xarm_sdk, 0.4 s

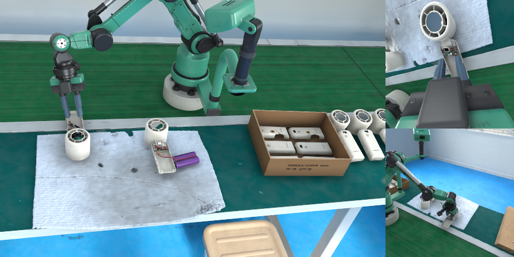R 339 153 73, -15 37 -92, 97 -14 -21, 20. Camera 348 1060 833, -26 -71 -65, -96 22 15
arm.set_servo_cartesian([339.2, 153.4, 72.8, -167.2, -19.7, 77.5])
arm.set_gripper_position(222)

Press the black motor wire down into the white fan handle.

arm.set_servo_cartesian([332.4, 159.0, 77.4, -181.9, -4.0, 90.5])
